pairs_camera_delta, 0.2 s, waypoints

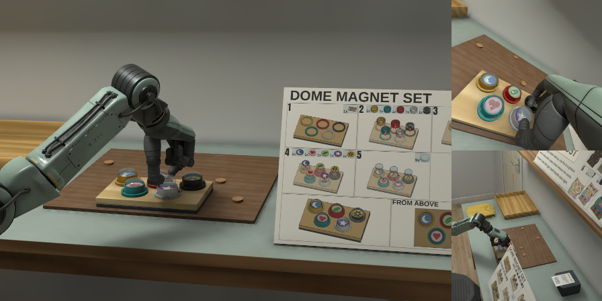R -119 62 1561, 3 95 32, 45 -30 84, 18, tips 23 30 129, 23 80 130, 8 54 76, -13 52 67. Base. Camera 622, -3 -95 -32

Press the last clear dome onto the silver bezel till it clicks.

position x=+1 y=+4 z=+1 rotation rx=-0.1 ry=+0.0 rz=+0.0 grip=-15 thumb thumb_x=+0 thumb_y=+8 thumb_z=-3 index index_x=+1 index_y=-8 index_z=-3 middle middle_x=+0 middle_y=+0 middle_z=+0 ring ring_x=+0 ring_y=+0 ring_z=+0 | base forward=+0 left=+0 turn_left=+0.0
